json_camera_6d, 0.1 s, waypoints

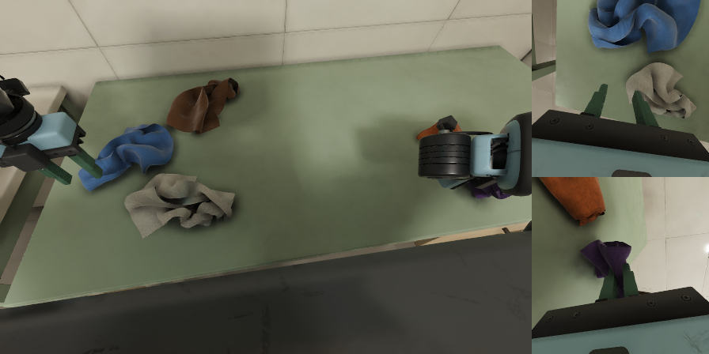R 483 -16 470, 87 9 48, 45 -54 -72, 10. L -350 -5 410, 0 53 85, 97 -21 13, 45. Base. Head -8 58. Camera 1279, 0 -53 -85
{"right": {"position": [0.483, -0.016, 0.470], "rotation": [-0.195, -0.840, 0.506, 0.446, -0.535, -0.717], "gripper": 0.010}, "left": {"position": [-0.350, -0.005, 0.410], "rotation": [-0.250, -0.823, 0.510, 0.968, -0.214, 0.130], "gripper": 0.045}, "base": [0.000, 0.000, 0.000], "head": [-0.140, 1.014]}

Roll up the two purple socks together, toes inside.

{"right": {"position": [0.485, -0.019, 0.465], "rotation": [-0.185, -0.842, 0.506, 0.406, -0.535, -0.741], "gripper": 0.006}, "left": {"position": [-0.350, -0.006, 0.410], "rotation": [-0.251, -0.823, 0.510, 0.968, -0.216, 0.128], "gripper": 0.045}, "base": [0.000, 0.001, 0.000], "head": [-0.139, 1.012]}
